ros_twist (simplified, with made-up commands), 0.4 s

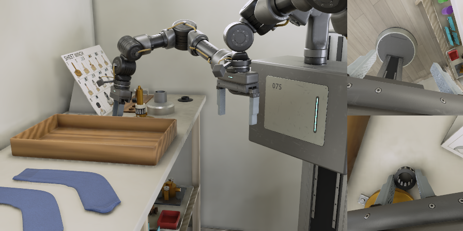R 351 -691 22, 21 -2 -98, -13 -99 0, 40. L 314 -43 169, 0 0 -100, 0 -100 0, 110. Base. Camera 1045 721 468, -55 -79 -27, -82 57 -2

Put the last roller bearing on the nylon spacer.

right_twist: {linear: {x: -0.003, y: 0.003, z: 0.107}, angular: {x: 0.00, y: 0.01, z: 0.03}}
right_gripper: {position: 0.001}
left_twist: {linear: {x: 0.000, y: 0.000, z: 0.000}, angular: {x: 0.00, y: 0.00, z: 0.00}}
left_gripper: {position: 0.110}
cmd_vel: {linear: {x: 0.000, y: 0.000}, angular: {z: 0.000}}
